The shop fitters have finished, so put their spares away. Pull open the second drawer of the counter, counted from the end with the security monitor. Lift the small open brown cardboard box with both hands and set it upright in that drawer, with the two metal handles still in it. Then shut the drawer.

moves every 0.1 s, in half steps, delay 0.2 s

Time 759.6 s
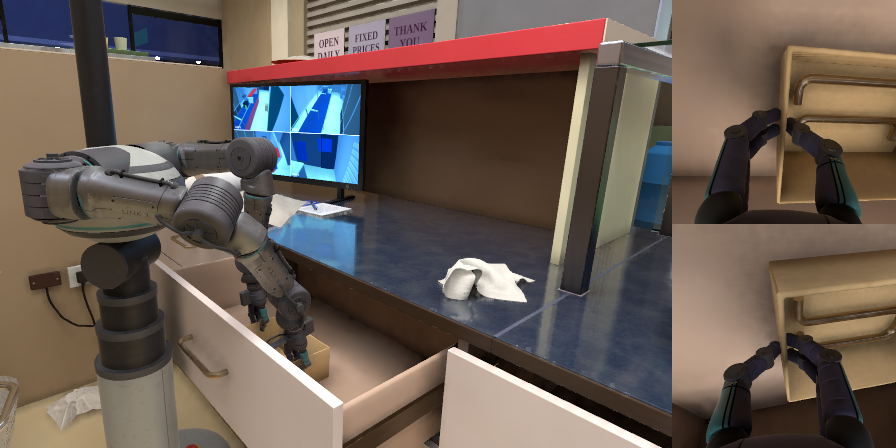C514 R484620439509596525434487574002t500492596i508505596m492505597e454535407 L458620478510599502564495423002t500505595i508492597m492492597e456521479

R497430495t500494499i500507500m500507500 L498434500t500508500i500494499m500494499
R500414488t500491500i500510500m500510500 L496418499t500511501i500490500m500491500
R503404484t500489500i500513500m500512500 L496406497t500513501i500489500m500489500
R505400483t500488500i500513500m500513500 L496402497t500513501i500488500m500488500
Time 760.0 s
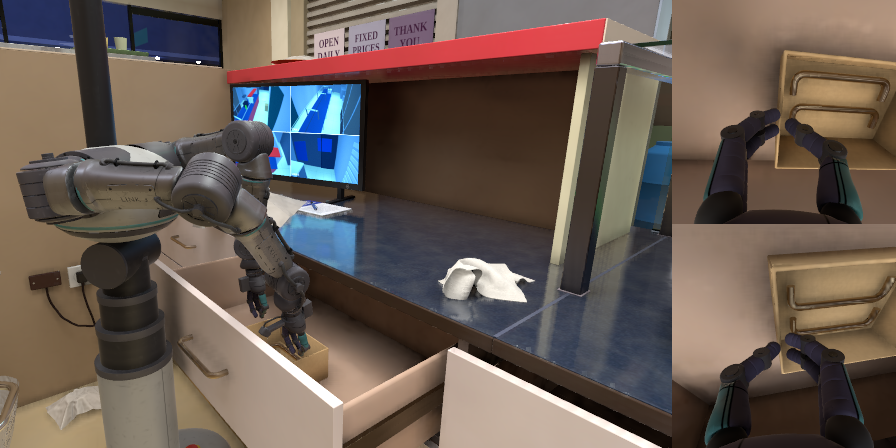C514 R484608439509596525434487574009t500489596i508509596m492509596e453521404 L458608478510599502564495423009t500509595i508489596m492489596e452507479

R505400481t500488500i500513500m500513500e473440459 L494402497t500513500i500488500m500488500
R496404473500500498500t500488500i500513500m500513500 L497402495t500513500i500488500m500487500
R486414461503500494500t500489500i500511500m500512500 L497402495t500511500i500490500m500489500
R467442444506500491500m500508500 L496408497i500493500e419440511
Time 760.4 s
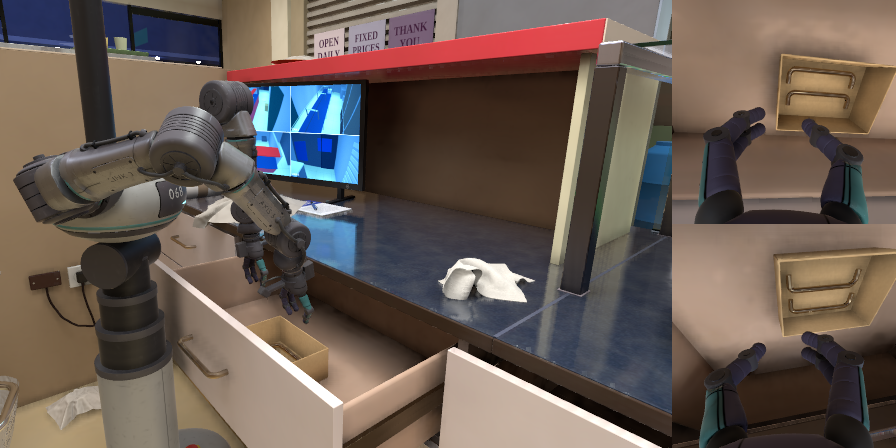C514 R485586435509596525434487574036t500476596i508523596m492523597e447507395 L457587478510599502564495423037t500524596i508476596m492476596e437488479

R447472428506502489500 L496416497e430452517
R436492424507502485500 L498436500e448468518
R432502424507502483500 L498458500e469482517
R432506424507502485500 L500480500
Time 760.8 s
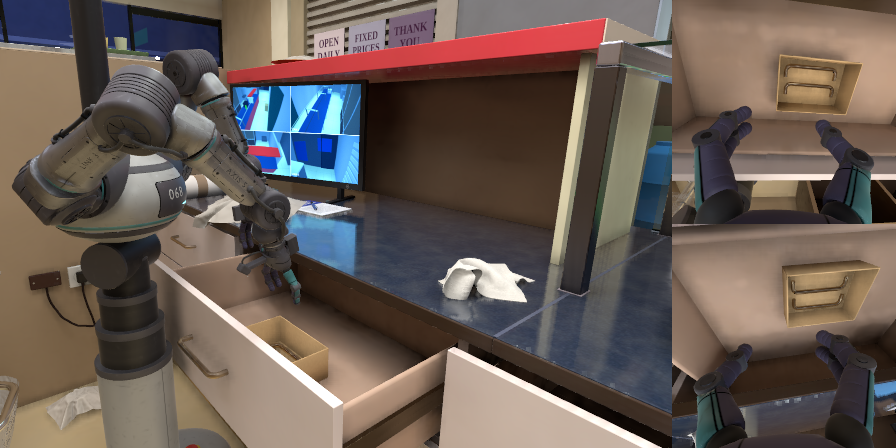C514 R476575421517594529434489574054t500467596i508532596m492532597e434497381 L457567477510599502564495423054t500533596i508468597m492468596e422477482

R435514426509502483500
R449538441512502478500
R462560459515502474500e533506522
R483572483515504474500e572538530 L500500500
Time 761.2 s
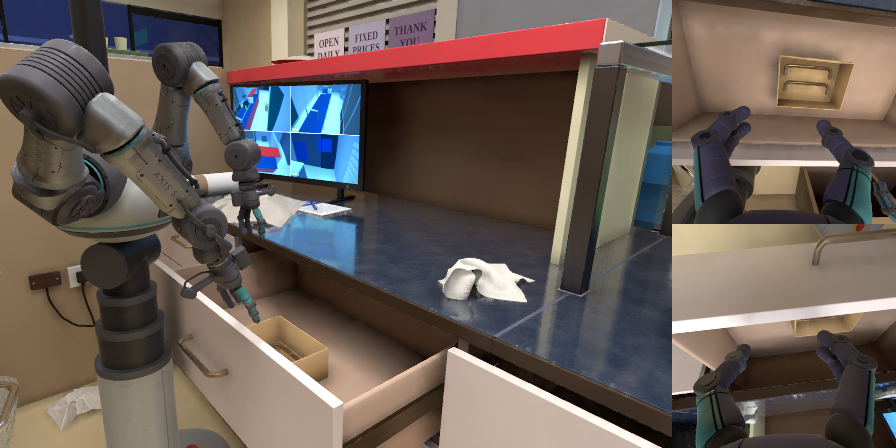C514 R462578405530589535434493575054t500467596i508532596m492532597e422495372 L456564477510599502564495423055t500533596i508468597m492467596e420476484

R500576498513504474500
R506562501510504477500
R506542501507504485500 L500500500
R504520503
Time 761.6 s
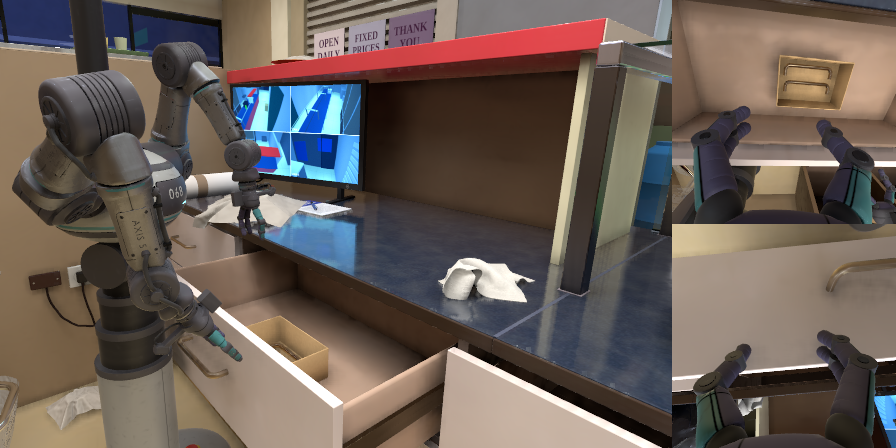C514 R459594402547578542434498575055t500467596i508532596m492532597e435507374 L456564477510599502564495423055t500533596i508468597m492467596e420476484

R500506502500500498500
hold
R500498500
R502498500
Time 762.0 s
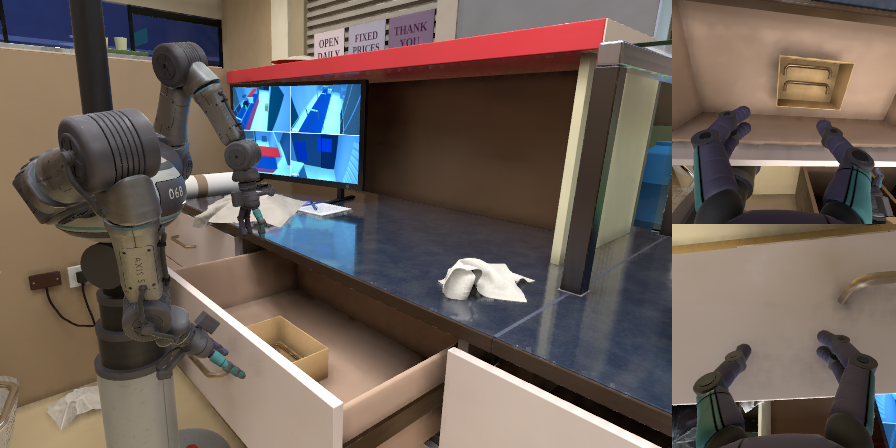C514 R460598403551574543435500576055t500467596i508532596m492532597e437511374 L456564477510599502564495423055t500533596i508468597m492467596e420476484

R509498508
R514500515
R519500517
R525498520
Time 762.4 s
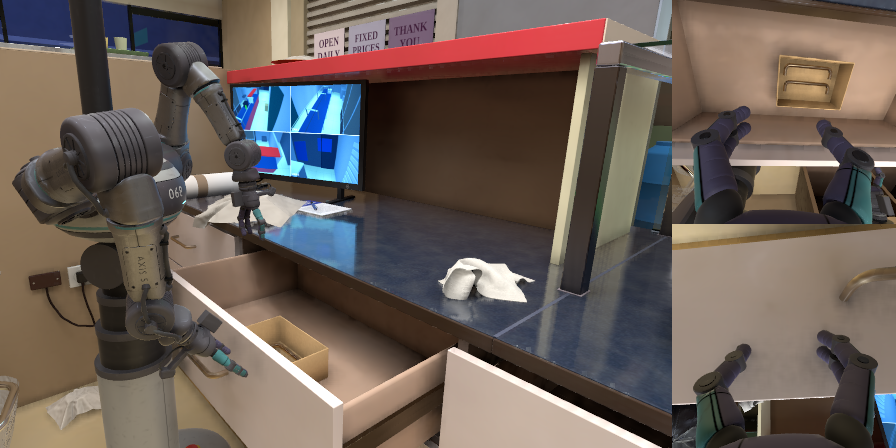C514 R461597404551574543435500576055t500467596i508532596m492532597e438511375 L456564477510599502564495423055t500533596i508468597m492467596e420476484

R537498531
R551500545
R560500553502502498500
R564498555m500500501
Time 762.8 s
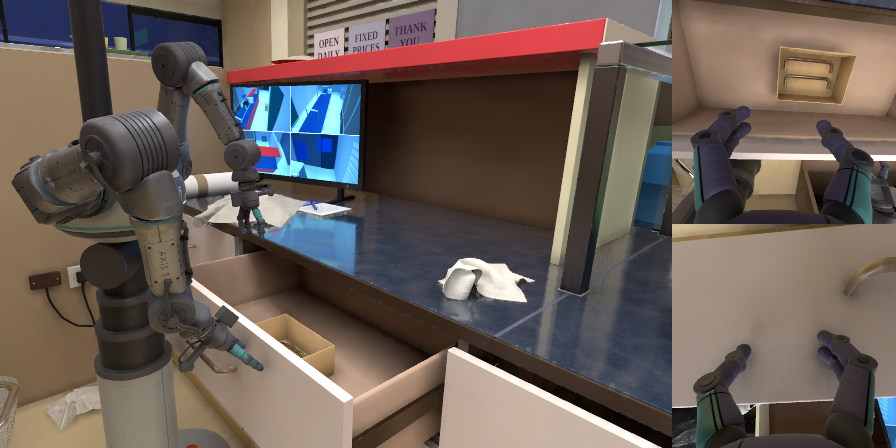C514 R469597410551574543435500576055t500467596i508532596m492533596e442511381 L456564477510599502564495423055t500533596i508468597m492467596e420476484

R566498556
R566498556
R564498555502500498500
R563500557
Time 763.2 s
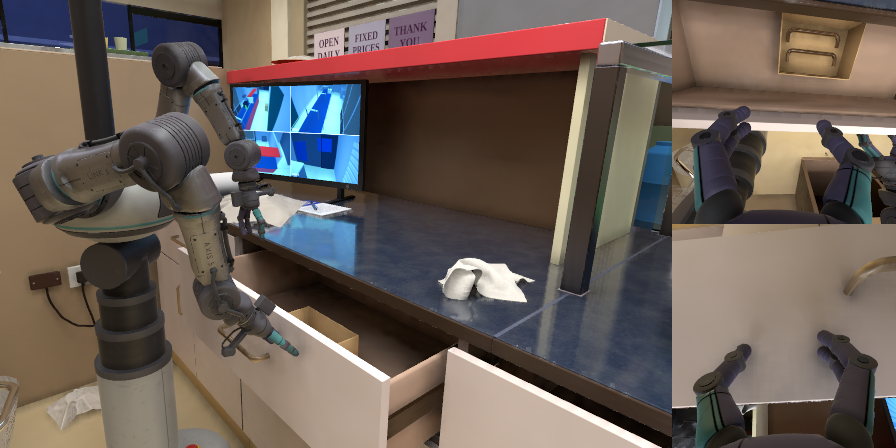C514 R482597422552574544435500576055t500467596i508532596m492533597e448513391 L456564477510599502564495423055t500533596i508468597m492467596e420476484

R564500555
R564498555
R560498551
R555498546502502498500
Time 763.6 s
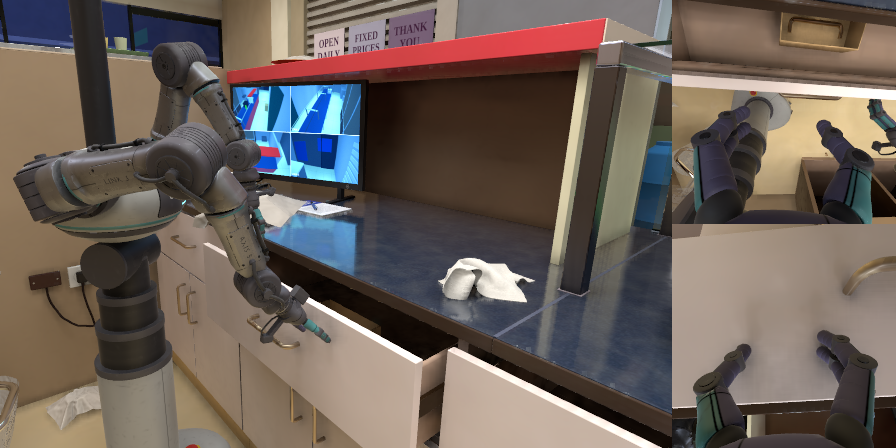C514 R496597433552573545435500576054t500467596i508532596m492532597e451517399 L456564477510599502564495423055t500533596i508468597m492467596e420476484

R546498540
R541498535
R536498528
R531498523
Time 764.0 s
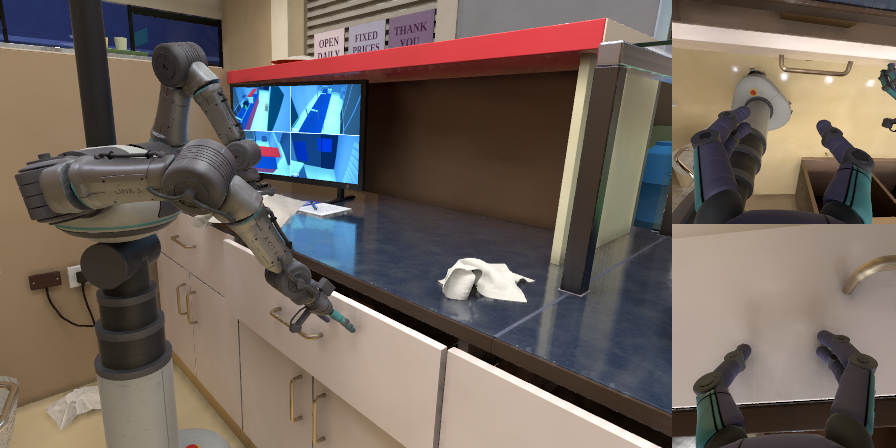C514 R506597442552572545435500576054t500467596i508532596m492532597e453524403 L456564477510599502564495423055t500533596i508468597m492467596e420476484

R523500518m500501500
R514500513
R507500507
hold
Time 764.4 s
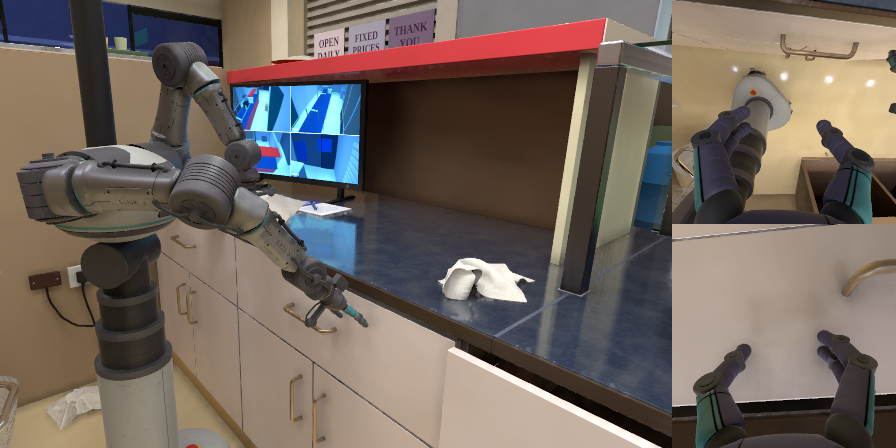C514 R511597446552572545435500576055t500467596i508532596m492533597e454529404 L456564477510599502564495423055t500533596i508468597m492467596e420476484

hold
hold
R490494490m500499500
R475488480
R457480464
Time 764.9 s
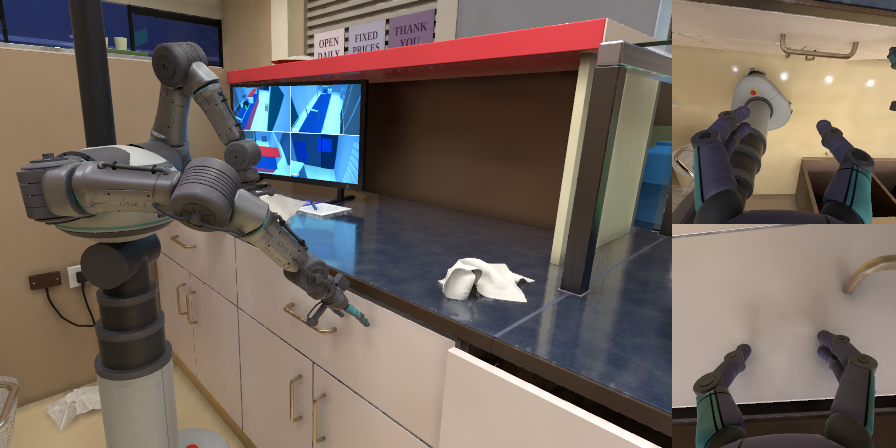C514 R511597446552572545435500576055t500467596i508532596m492533597e454528404 L456564477510599502564495423055t500533596i508468597m492467596e420476484

R445474452e486436475
R440472447
R442472450
R456478462
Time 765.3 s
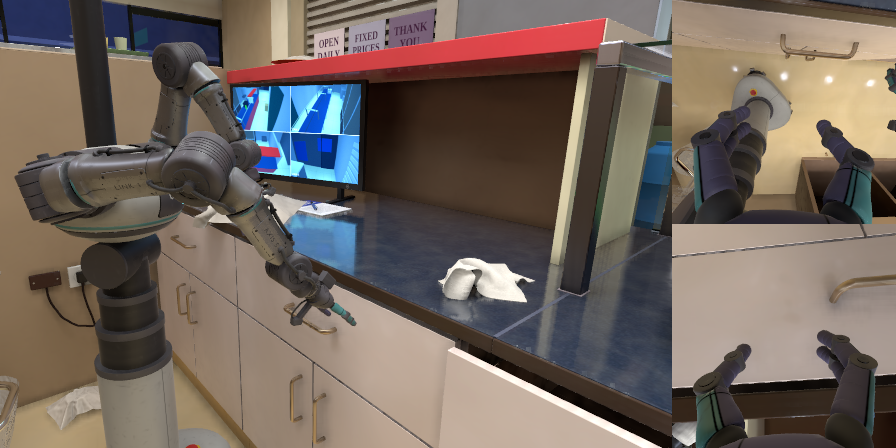C514 R501593437553572545435500576054t500467596i508532596m492532597e451515400 L456564477510599502564495423055t500533596i508468597m492467596e420476484

R469488477
R486494487
hold
R500500500
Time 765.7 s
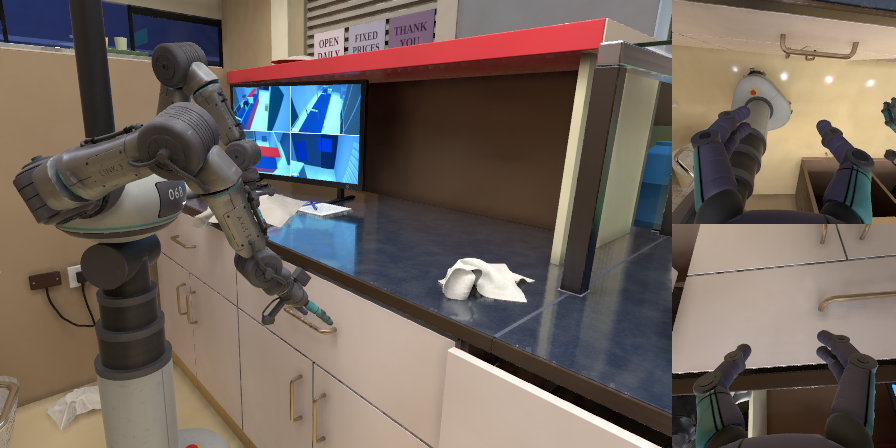C514 R492589430553572545435500576054t500467596i508532596m492532597e448509395 L456564477510599502564495423055t500533596i508468597m492467596e420476484

hold
hold
hold
hold
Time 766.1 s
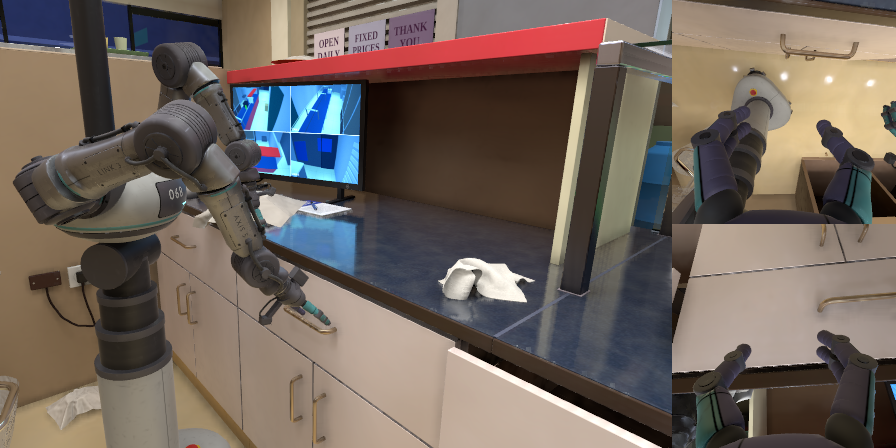C514 R492589430553572545435500576054t500467596i508532596m492532597e448509395 L456564477510599502564495423055t500533596i508468597m492467596e420476484

hold
hold
hold
hold
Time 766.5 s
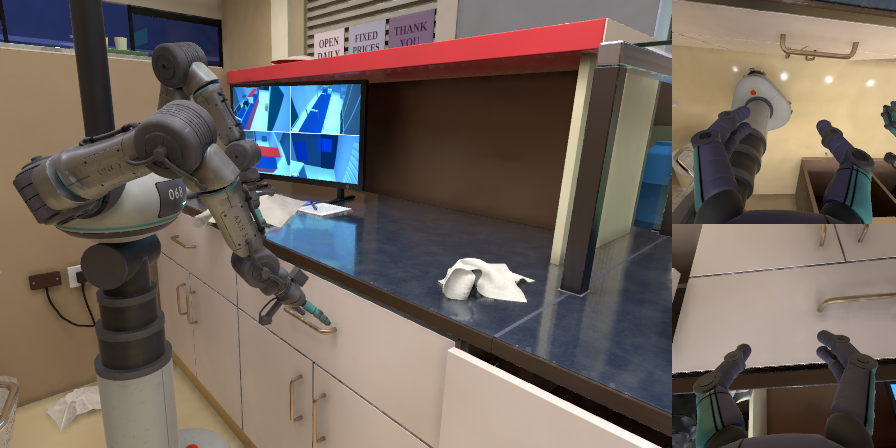C514 R492589430553572545435500576054t500467596i508532596m492532597e448509395 L456564477510599502564495423055t500533596i508468597m492467596e420476484

done
